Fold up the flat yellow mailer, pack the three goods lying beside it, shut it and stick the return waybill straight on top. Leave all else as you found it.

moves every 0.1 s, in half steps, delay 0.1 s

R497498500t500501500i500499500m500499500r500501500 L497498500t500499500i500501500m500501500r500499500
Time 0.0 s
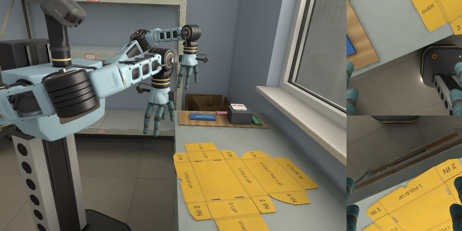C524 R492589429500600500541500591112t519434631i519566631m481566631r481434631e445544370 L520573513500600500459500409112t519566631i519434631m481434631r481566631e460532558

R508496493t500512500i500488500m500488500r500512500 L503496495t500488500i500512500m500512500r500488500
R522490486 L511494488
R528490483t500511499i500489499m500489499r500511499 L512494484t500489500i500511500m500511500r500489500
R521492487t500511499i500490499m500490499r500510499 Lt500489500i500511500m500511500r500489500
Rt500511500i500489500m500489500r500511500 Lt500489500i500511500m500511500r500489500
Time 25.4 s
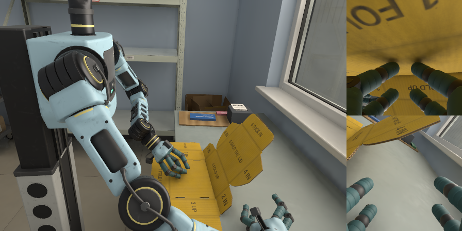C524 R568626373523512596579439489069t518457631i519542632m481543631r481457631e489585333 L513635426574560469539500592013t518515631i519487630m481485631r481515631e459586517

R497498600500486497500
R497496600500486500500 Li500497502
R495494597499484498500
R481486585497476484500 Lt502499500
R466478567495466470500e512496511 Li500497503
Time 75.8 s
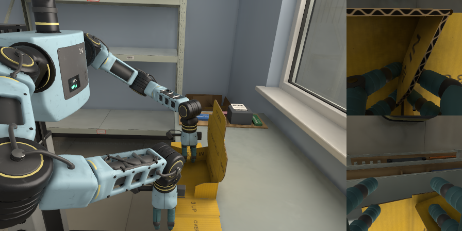C524 R500634375500597525500475597059t518462631i519538631m481538631r481462631e448557312 L520638451503600500500500600000t518505630i519492630m481495630r481508630e467575507

R576506553494500500500
R576506556484502500500
R571506560476502500500
R557506565472500498500
R535506570470500499500e564502585
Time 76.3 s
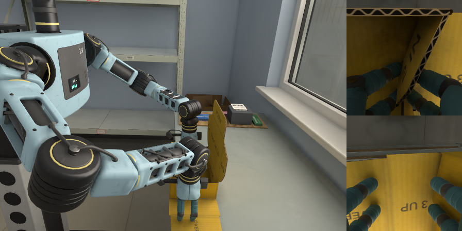C524 R515636385499598520500480598059t518462631i519538631m481538631r481462631e461562325 L520638451503600500500500600000t518505630i519492630m481495630r481508630e467575507

R506508574475500498500
R485506571479500497500
R470504560487500498500
R463502546i500501500
R462500533
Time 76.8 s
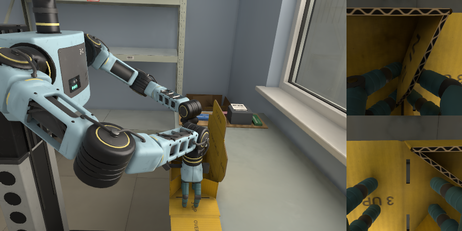C524 R517637399500600503500497600059t518462631i519538631m481538631r481462631e471563339 L520638451503600500500500600000t518505630i519492630m481495630r481508630e467575507

R473496518503500500500
R503482503513500494500
R529464488523500490500
R549446474528500489500
R551432461525498492500
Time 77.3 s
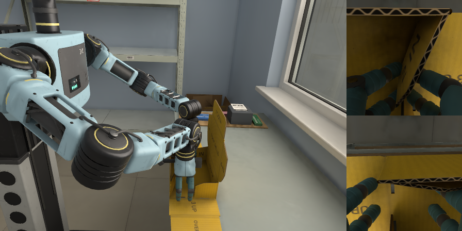C524 R514634402503600508500492600060t518462631i519538631m481538631r481462631e470563337 L520638451503600500500500600000t518505630i519492630m481495630r481508630e467575507

R543424446519498494500
R523426429513498494500
R490444413506500489500
R454472408499502477500
R418504418489504460500
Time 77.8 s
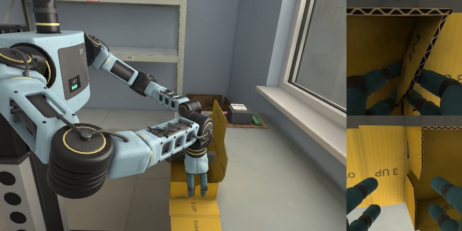C524 R521621393508597521498479598060t518462631i519538631m481538631r481462631e463557324 L520638451503600500500500600000t518505630i519492630m481495630r481508630e467575507

R390530434481506445500
R376540449479506436500
R385538462480506441500
R422522481489504460500
hold
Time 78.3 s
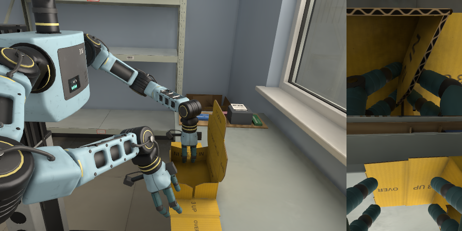C524 R501624375545589509496491600060t518462631i519538631m481538631r481462631e440554307 L520638451503600500500500600000t518505630i519492630m481495630r481508630e467575507

hold
R503502500499500498500
hold
hold
R487542498495502476500
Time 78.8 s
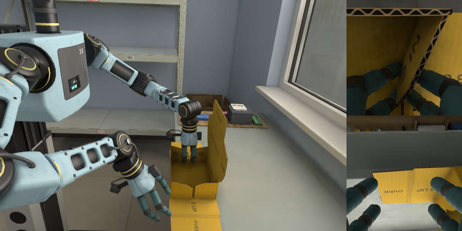C524 R496625374553584507497494600060t518462631i519538631m481538631r481462631e436554305 L520638451503600500500500600000t518505630i519492630m481495630r481508630e467575507

R473582494492506448500e485554516
R463614498490506431500
R467614505495504430500
R485604510497500442500
R508586512499498456500
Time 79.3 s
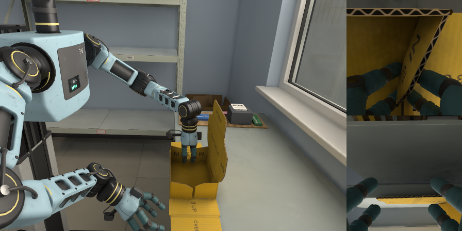C524 R492642373580560501499500600060t518462631i519538631m481538631r481462631e434566309 L520638451503600500500500600000t518505630i519492630m481495630r481508630e467575507

R536556508500498473500
R555524505
R557492501501498502500
R547470499503496513500
R531454499507488526500
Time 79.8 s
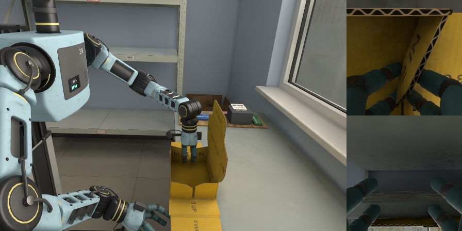C524 R500649374588548502498499600060t518462631i519538631m481538631r481462631e435576316 L520638451503600500500500600000t518505630i519492630m481495630r481508630e467575507

R521444503512478535500
R516446510520466544500
R521448518526456549500
R519460528530452553500
R519464534532452552500e538418486
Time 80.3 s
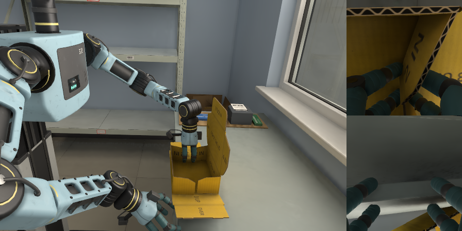C524 R503640375568569524481486597060t518462631i519538631m481536631r481462631e435561308 L521638451504600500500500600000t518506630i519492629m481495630r481509630e467575507

R519466537528458544500
R520470533523466538500m500506500
R519476528518472532500m500507500 Li500519491m500519489
R520480523512476529500m500508500e572438528
R526476517510478533500m500509500
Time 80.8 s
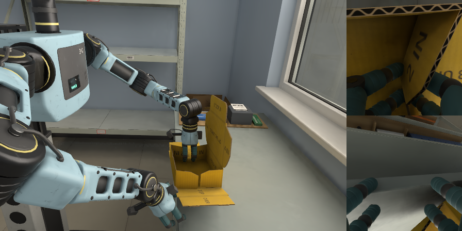C524 R504635382535578551463461585060t518462631i519538631m481533631r481462631e446546307 L521637451504600500500500600000t518506630i519493628m481496630r481510631e467575507

R531462518514472546500m500510500
R538442525519470561500m500511500
R540426534526478570500m500501500
R539428551525492571500m500497500r500502500e576510566
R538452571517512562500r500505500
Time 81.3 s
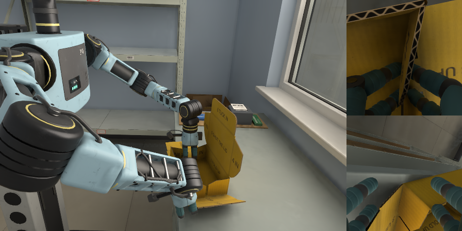C524 R510626385497578562470440574060t518462631i519538631m481542631r481457631e457544314 L521638451504600500499500600000t519505630i519492630m481496630r481511631e467575507

R532486586503528543500r500507500
R518522588482538513500r500509501
R506538577472538492500m500499500r500511501e536466538
R498530552477524488500r500512501
Rr500514501
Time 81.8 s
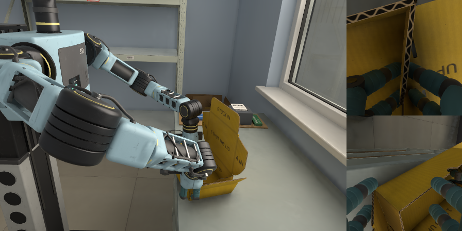C524 R515626400497580559498441580060t518462631i519538631m481539631r481454631e468542324 L522638452504600500498500600000t519504630i519492630m481496630r481512631e467575507

Rr500516500
Rr500518500
R498504507503498500500r500518500
Rr500518500
Rr500518499
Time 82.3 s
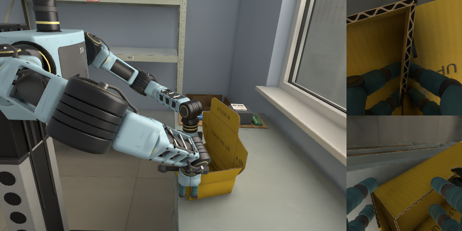C524 R515627401500583556500444583060t518462631i519538631m481539631r481457631e470539326 L521638452504600500498500600000t519504630i519491630m481496630r481512631e467574507

Rr500518499
R499502508t500503500i500496500m500496500r500510500
R516504512494490500500t500512500i500488500m500488500r500502500
R536508517483480499500i500488500m500488500r500501500
R554512519473472497500t500500499i500499500m500499500r500504500
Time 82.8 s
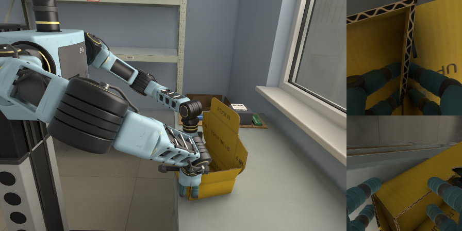C524 R516627401499583555498445583047t518469631i519532631m481532631r481456631e470539327 L521638452504600500498500600000t519504630i519491630m481496630r481512631e467574507

R563512517468470496500t500501499i500494499m500494499r500515500
R565514517466468495500t500508497i500485495m500485495r500527497
R567514519466470495500t500516495i500476491m500474491r500535493
R553516518465476493500t500513496i500479493m500480493
R536518517465488491500t500515496i500479493m500481493r500535490
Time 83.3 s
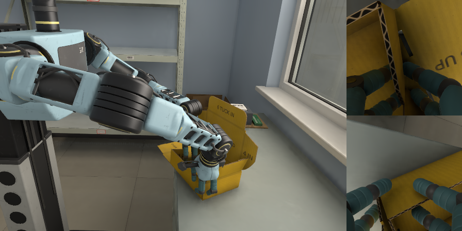C524 R529630403493594534478465591016t518481627i519514626m481512626r481467631e479540343 L522638452504600500497500600000t519504630i519490630m481497630r481515631e467574507

R520520514465494488500t500492504i500514506m500515506r500507500
R515522514467498486500i500523509r500506501e512498553
R513526512467498486500i500529509m500519507r500505501e511508552
R516530515465502488500i500528507e508518554
R516528515472504490500i500525504r500504500e505520546
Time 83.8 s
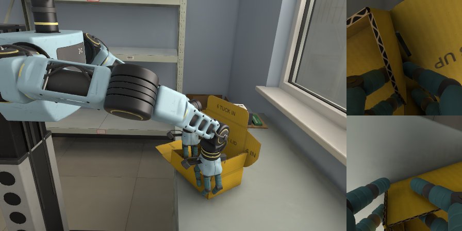C524 R532632403502599512471489595024t518476631i519517630m481522630r481475631e482538354 L522638452505600501495500600000t519504630i519491630m481498630r481517632e467575507

Ri500522502r500503500
Ri500520500
hold
hold
hold
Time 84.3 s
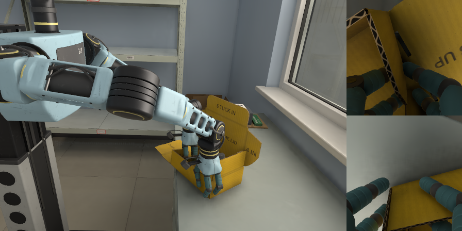C524 R533633403506600505469497595034t518475631i519525632m481524631r481477631e483539356 L522638452505600501495499600000t519504630i519491630m481498629r481518632e467575507

R508514512498508504500t500504500i500500501m500495500r500502499
R509514508504508505500i500495500r500501500
R511512504508508506500t500504500i500494499m500495500
R513512499511508506500t500504500i500494499m500495500r500501499
R513512497512508508500t500504500i500494499m500495500r500502499
R512510495515506508500t500504500m500495500
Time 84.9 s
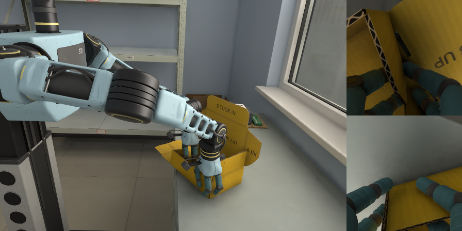C524 R533634403504599510469491595025t518480631i519521631m481519631r481475632e482541354 L522638452505600500495500600000t519504630i519490630m481498630r481517632e467575507

R512508492515506508500t500504500m500495500r500501500
R513506491517506507500t500504500m500495500r500501500
R511504491517506507500t500504500m500495500
R511502491517504507500t500504500i500499500m500495500
Rt500504500m500495500
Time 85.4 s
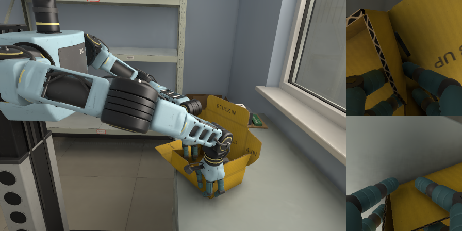C524 R534634402500598521470480593017t518487631i519520631m481511631r481474631e481544350 L522638452505600500494500600000t519504630i519490630m481498630r481517632e467575507

R508500493507504505500t500504500m500495500
Rt500504501m500496500
Rt500504500m500497500
R504500499i500498499m500499500r500501500
Rt500505498i500489497m500492497r500510498
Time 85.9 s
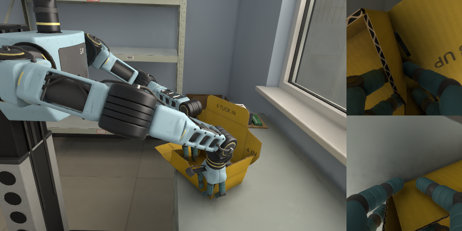C524 R534635402498597526471475592012t518493631i519521632m481505631r481475631e480546349 L522638452504600500494500600000t519504630i519490630m481498630r481517632e467575507

Rt500510495i500479493m500483491r500520494
R504502499500502500500t500511494i500477491m500481489r500522492
R503502503490504498500t500500498i500490496m500493495r500515495
R501502510479504494500t500485502i500505501m500511500r500504499
R499504514472504492500t500477503i500514502m500522501r500497500
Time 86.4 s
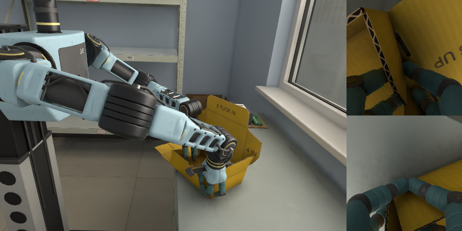C524 R534635402498597525472476593000t518498628i519510629m481502630r481479631e480546349 L522638452504600500495500600000t519504630i519490630m481498630r481517632e467575507

R499504520469502492500i500516503m500523502r500495501e515476553
R497506524467502492500i500517503m500515501
R500504524468504494500i500516502r500497500
R503504521475504495500i500515501r500499500
Ri500514500
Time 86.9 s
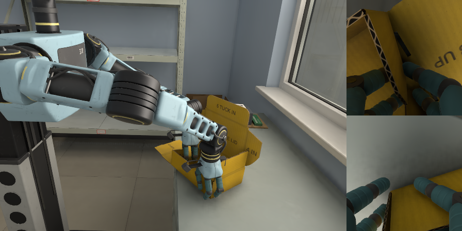C524 R533635402504600509471493596027t518476631i519519631m481524631r481475631e482541356 L522638452504600501495499600000t519504630i519491630m481498630r481518632e467575507

Ri500513500
Rr500501500
hold
Rt500501500i500506499m500499500
R498500504501504502500t500505500i500496500m500495500r500501500
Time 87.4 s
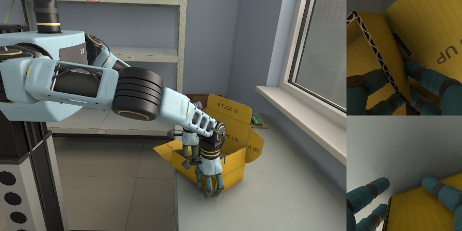C524 R534636404506600501471501596037t518476631i519529632m481525631r481474632e483541359 L522638452504600501499499600000t520506630i519492630m481498629r481508630e467575507

R499498498510502505500i500495500
R500496494517502507500t500505500i500494500m500495500
R502496490521502508500t500505500i500494500m500495500
R502498490522502507500t500505500i500494500m500495500r500502499
R502498490522500507500t500505500i500494500m500495500
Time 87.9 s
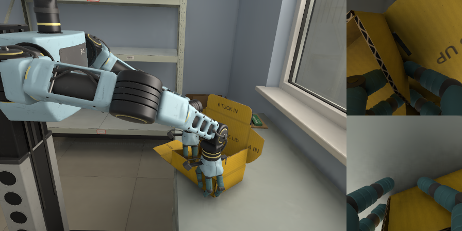C524 R534635404503600509472492596024t518482631i519522631m481519631r481472632e482542355 L522638452504600500500500600000t520505630i519492630m481498629r481508630e467575507

R501498492524498506500t500505500i500494500m500495500
R501498489525498507500t500505500i500494500m500495500r500501500
R502498490525500507500t500505500i500494500m500495500r500501500
R502500490525500507500t500505500i500494500m500495500
R501500492519500507500t500505500i500494500m500495500
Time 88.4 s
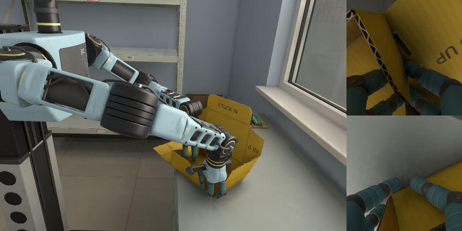C524 R535635402498597526472475593007t518490631i519514631m481512631r481471632e480546349 L522638452504600500500500600000t520505630i519492630m481498629r481508630e467575507

Rt500505500i500494500m500495500
Rt500503500i500494500m500495500
R498498501502500499500t500504498i500492497m500493497r500510498
Rt500504497i500493496m500495497r500509498
Rt500502498i500496497m500498498r500506498
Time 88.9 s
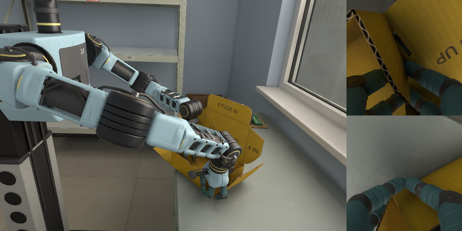C524 R535634401495594534473466590000t518495632i519507632m481505631r481471632e479549347 L522638452504600500500500600000t520505630i519492630m481498629r481508630e467575507

hold
Rr500504499
R500500500496500498500
R500504503482500495500
R497506505465502491500
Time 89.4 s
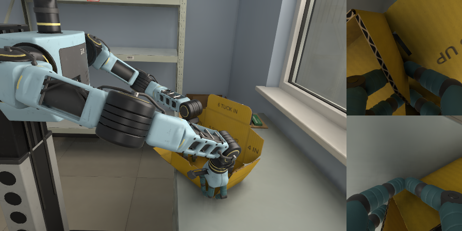C524 R535635401496594533473467590000t518494631i519507631m481505630r481473631e479549346 L522638452504600500500500600000t520505630i519492630m481498629r481508630e467575507

R497508508454502487500
R497510508451502487500
R498510507461502489500
R498510504473502494500
R498510501483502496500i500497498
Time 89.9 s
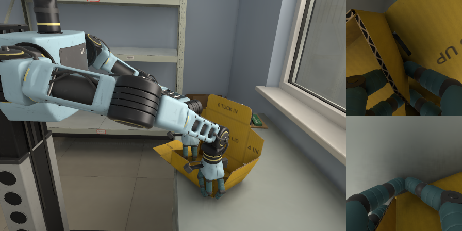C524 R535636402504600505473496596000t518494631i519507631m481504629r481474631e482543355 L522638452504600500500500600000t520505630i519492630m481498629r481508630e467575507

R498512501486500496500
R498514501486500496500
R498514501489500496500
Re501514513
hold
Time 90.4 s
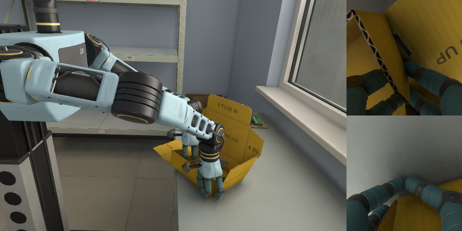C524 R535638402507600496474505596000t518495630i519508630m481504629r481474630e483543360 L521638452504600500500500600000t520505630i519492630m481498629r481508630e467575507

hold
hold
R500508503
R500510503496498501500
R500512503493498501500
R500516503490498501500
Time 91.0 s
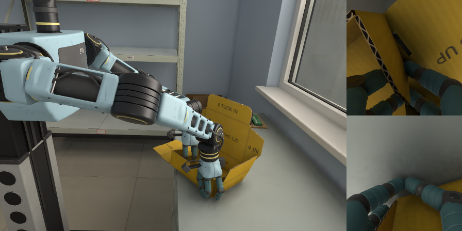C524 R535638402509599495474508596000t518495630i519508630m481505629r481474630e483544360 L521638452504600500500500600000t520505630i519492630m481498629r481508630e467575507

R500518503490500501500
R498520501489500499500
R498522501490500501500
Rt500501499e499520517
R500522500494498502500i500498500
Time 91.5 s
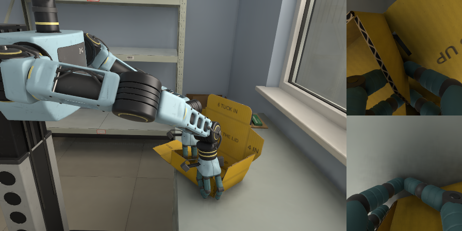C524 R535638402510599489475514596000t518494631i519506629m481504629r481473630e483544363 L521638452504600500500500600000t520505630i519492630m481498629r481508630e467575506

Ri500499500
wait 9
Rt500501499
hold
hold
Ri500500501
Rt500502500
hold
hold
hold
hold
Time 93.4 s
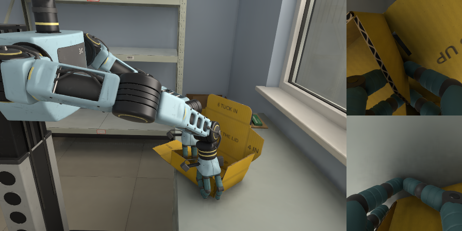C524 R535638402511599488474515595000t518493630i519506629m481503629r481473630e483545364 L521638452504600500500500600000t520505630i519492630m481498629r481508630e467575507

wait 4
Ri500501500
hold
hold
Rt500504498i500497499m500497499r500508499
R500516500i500496499 L495520497
R500510500t500504498r500508499 L496512498
R500502500i500496499 L499506498
R500494500t500504499 L499498498
R497492500497502503500i500495499 L499496498
Rt500505499r500505500 L499496498
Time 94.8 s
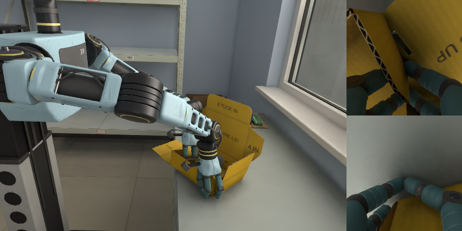C524 R535638402510599487474515595000t518494630i519507629m481504629r481477630e483544363 L522638452503600500500500600000t520505630i519492630m481498629r481508630e467575507

Rt500506498i500492497m500495497r500506499
Rt500507497i500491496m500493496r500507498
Rt500502499i500496499m500499500r500501500
Rt500501499i500498499m500500501r500499500
R493498498500502500500m500499500 L497500500
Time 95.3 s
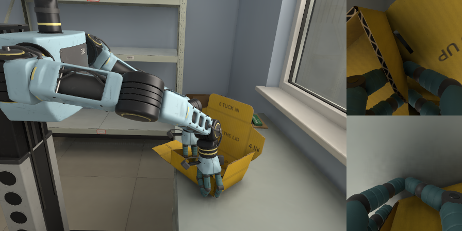C524 R535637402509599486475516595000t518495630i519507630m481504629r481478630e483543363 L522637451504600500500500600000t519505630i519491631m481498629r481508630e467575507

R476498494500510500500m500499499
R461498489500520500500 L494498502
R447500485500526500500r500501500
R444500485500528500500 L496500501i500522488
R443500489500530500500e495502467
